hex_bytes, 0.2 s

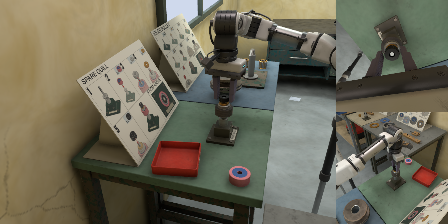R 152 398 824, 0 100 0, -84 0 55, 39. Camera 545, -3 47 88, 100 6 0

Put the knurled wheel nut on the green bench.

7FE8008007F680397A96D
